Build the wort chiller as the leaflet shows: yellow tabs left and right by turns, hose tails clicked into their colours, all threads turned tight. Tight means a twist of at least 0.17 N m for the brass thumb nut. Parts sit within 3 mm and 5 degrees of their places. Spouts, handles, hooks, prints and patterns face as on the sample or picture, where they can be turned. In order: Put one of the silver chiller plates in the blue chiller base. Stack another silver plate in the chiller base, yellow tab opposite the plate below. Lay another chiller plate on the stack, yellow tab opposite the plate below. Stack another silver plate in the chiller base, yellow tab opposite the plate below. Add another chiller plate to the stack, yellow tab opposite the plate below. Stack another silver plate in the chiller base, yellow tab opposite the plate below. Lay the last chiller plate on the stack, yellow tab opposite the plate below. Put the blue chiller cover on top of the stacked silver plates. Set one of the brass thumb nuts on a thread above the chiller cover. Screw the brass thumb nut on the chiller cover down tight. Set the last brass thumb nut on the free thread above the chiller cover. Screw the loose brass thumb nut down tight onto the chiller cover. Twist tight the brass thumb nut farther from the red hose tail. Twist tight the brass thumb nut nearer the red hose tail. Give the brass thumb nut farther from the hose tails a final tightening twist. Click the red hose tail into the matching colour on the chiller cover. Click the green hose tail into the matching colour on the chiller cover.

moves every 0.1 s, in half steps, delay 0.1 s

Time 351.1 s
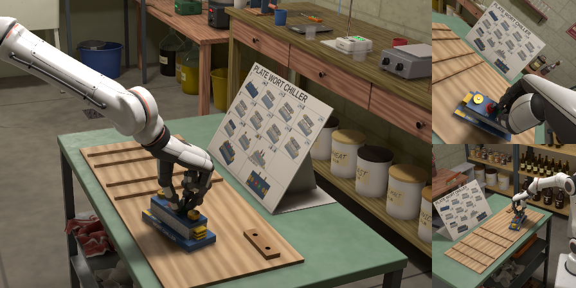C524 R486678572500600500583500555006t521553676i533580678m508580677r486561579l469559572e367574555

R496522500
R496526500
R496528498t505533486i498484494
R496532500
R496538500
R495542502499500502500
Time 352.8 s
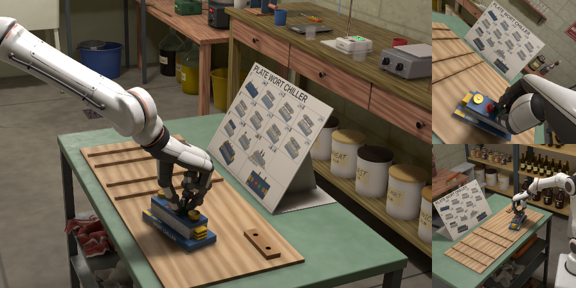C524 R486679571500600500584500555005t521554676i535580678m508581677r486561579l469559572e367574555

hold
R497498501
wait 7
Rt503531487i496485494m500485493
Rt501515495i498493498m500493497
R496496500t500499500i500501500m499500500
R496494500m499501500
Rt500499500i500501500m500501500
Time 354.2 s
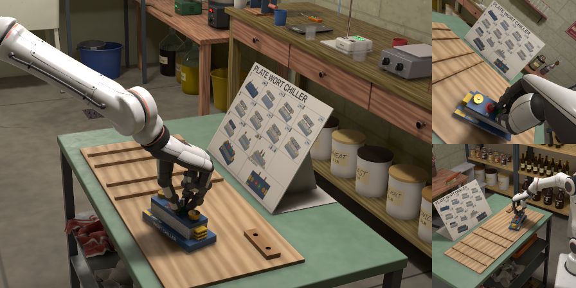C524 R486678571500600500584500555010t521552676i535582678m508583678r486561579l469559572e366573555

R497498501t500498500i500501500m500501500
Rt500497499i500503499m500502499
R497498501t500491500i500509499m501509499r500500504l500500503
Rt500486500i499515499m501517499r500497508l501497507
Rt500483501i499516501m501519500r500498505l500498505
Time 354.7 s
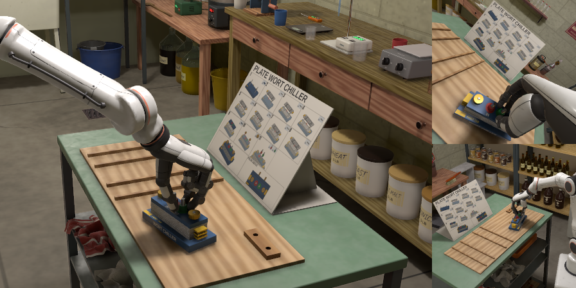C524 R486678572500600500584500555034t521540676i535594677m509596677r486559585l469557577e366573555

Rm500511501r500497508l501498507
Rm500503501r500498506l501499506
Rr500499506l501498504
Rl501500502
Rr500500502l501500501
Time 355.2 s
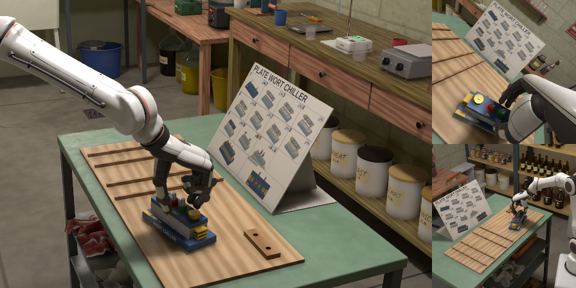C524 R486678571500600500584500555050t521531677i534602678m509603678r486557594l470556584e366573555

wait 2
R498500499
hold
R497484501
R499458502
R497430501
R494414499
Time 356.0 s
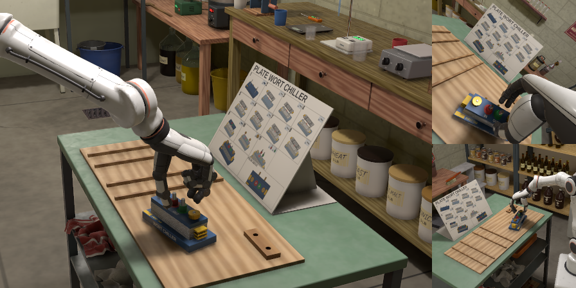C524 R486670572500600500584500555050t521531677i534602678m509603678r486557594l470556584e363572556

R486414497
R478420495
R473436495
R475452496
R479466496
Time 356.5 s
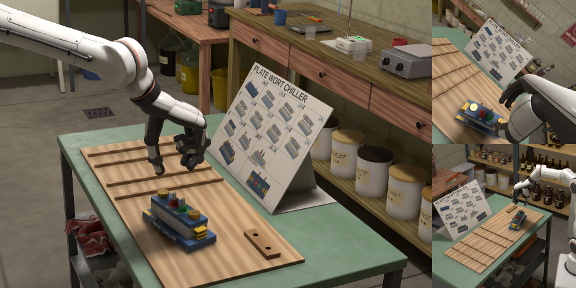C524 R480650571501600499584500555050t521531677i534602678m509603678r486557594l470556584e354570556

R486478497
R492488498
hold
hold
hold
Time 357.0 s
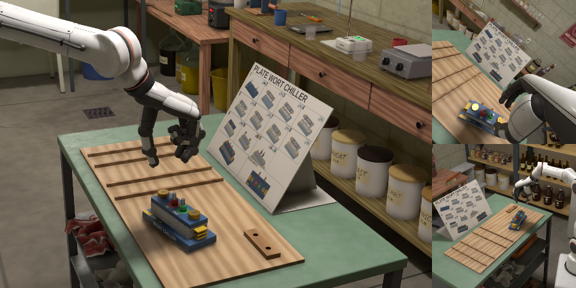C524 R478648570500600500584500555050t521531677i534602678m509603678r486557594l470556584e352570556

hold
hold
hold
hold
hold
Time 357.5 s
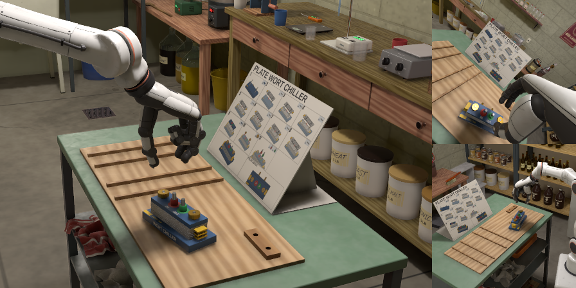C524 R478648570500600500584500555050t521531677i534602678m509603678r486557594l470556584e352570556

hold
hold
hold
hold
hold
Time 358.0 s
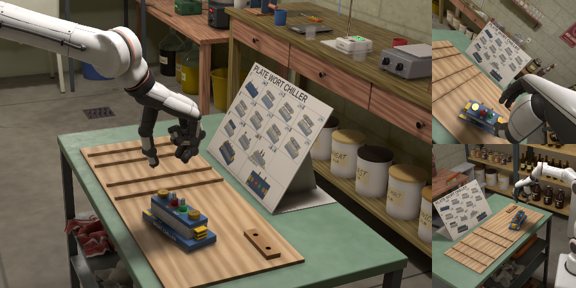C524 R478648570500600500584500555050t521531677i534602678m509603678r486557594l470556584e352570556

done
